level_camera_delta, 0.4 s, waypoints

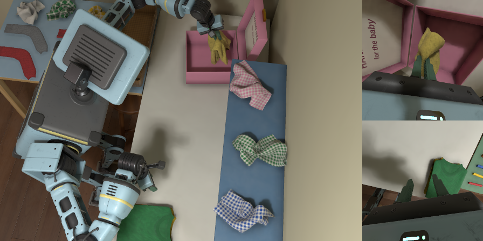R -126 1429 433, 26 97 -3, 36 -13 -92, 49. L 157 1410 1116, 41 91 1, -91 41 1, 8. Base. Camera 2399, -1 90 44, 100 1 0

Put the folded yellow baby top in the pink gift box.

R500500500 L489584500499501500499 B500500500
